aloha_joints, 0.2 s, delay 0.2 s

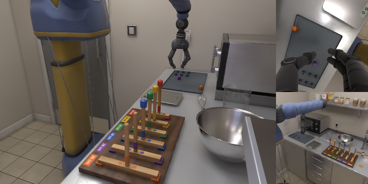R joints 96 19 -115 102 -67 1 -22, 706 -8 146, -1 0 -100, -97 -25 1, 33, tips 0 -28 176, 15 27 178, -15 27 178. Torso joints 916. Base. Camera 808 -1371 498, -25 89 -38, 96 27 0
[1.669, 0.330, -2.006, 1.785, -1.165, 0.015, -0.389, 0.22, 0.000, -0.028, 0.176, 0.015, 0.027, 0.178, -0.015, 0.027, 0.178, 0.916, 0.000, 0.000, 0.000]

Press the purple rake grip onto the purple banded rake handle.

[1.608, 0.162, -1.981, 1.637, -1.166, 0.015, -0.356, 0.22, 0.000, -0.028, 0.176, 0.015, 0.027, 0.178, -0.015, 0.028, 0.177, 0.917, 0.000, 0.000, 0.000]
